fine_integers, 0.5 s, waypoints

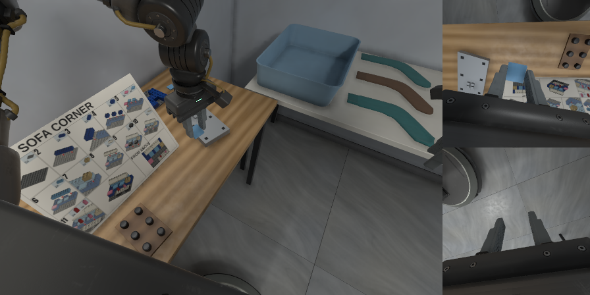R 545 -358 245, 0 0 -100, 93 -36 0, 42. L 455 202 245, 1 0 -100, -88 47 0, 31. Base. Head 18 52. Camera 116 25 645, 59 19 -79, 31 -95 0
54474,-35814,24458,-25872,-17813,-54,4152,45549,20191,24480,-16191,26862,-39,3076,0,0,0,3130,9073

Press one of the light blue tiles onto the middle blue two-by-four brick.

54867,-35943,24131,-25842,-17786,14,4152,45981,20051,24268,-16210,26906,30,18,11420,-2,-2,3125,9070
